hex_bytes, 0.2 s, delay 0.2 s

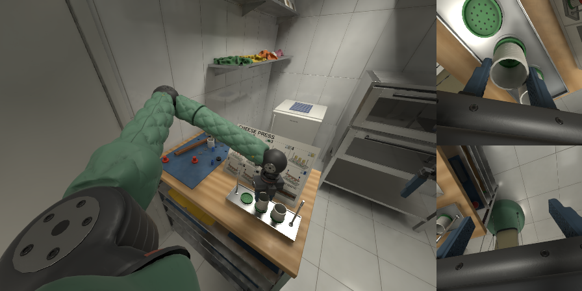R 565 341 219, 0 100 0, 74 0 -67, 110. L 194 548 391, 0 100 0, 100 0 8, 51. Base. Head 42 34. Camera 1540, 0 57 82, 100 1 0

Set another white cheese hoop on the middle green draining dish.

7FC8027FE8008008000008017FD845800800800959800800800800800
